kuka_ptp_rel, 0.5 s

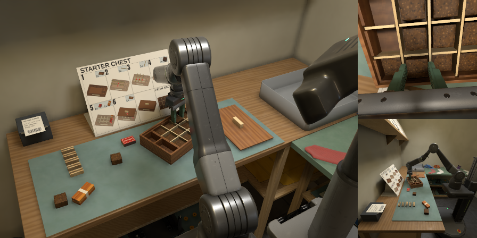R joints 11 56 62 0 62 -31, 661 -187 907, 0 0 -100, -34 94 0, 39. Torso joints 485. Base. Camera -312 363 1741, 69 -40 -60, -48 -88 2

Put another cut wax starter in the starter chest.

GRIP(62.0)
